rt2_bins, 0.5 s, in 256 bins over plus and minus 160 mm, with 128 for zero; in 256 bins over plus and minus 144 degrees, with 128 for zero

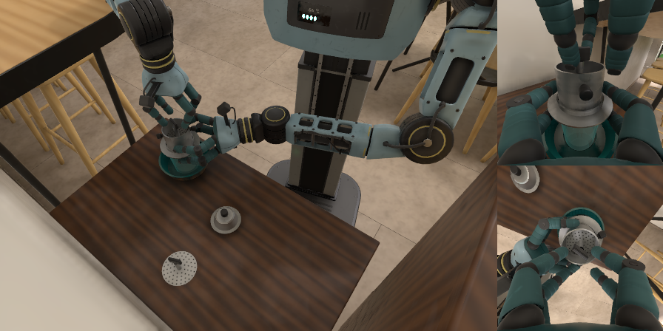R 338 -275 160, 0 0 -100, 17 -99 0, 31, tips 18 -24 131, 19 23 131, -19 23 131, -19 -24 131. L 354 -269 94, 48 -87 -7, -88 -48 0, 52, tips 19 33 130, 19 -35 131, -19 -38 131, -19 38 131. Base. Camera 748 77 654, -54 -25 -80, -36 93 -5

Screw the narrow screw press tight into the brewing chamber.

0 132 123 128 128 128 151 220 128 132 128 128 125 128 128 125 128 128 131 128 128 128 128 128 128 128 169 128 128 128 128 128 128 128 128 128 128 128 128 128 128 128
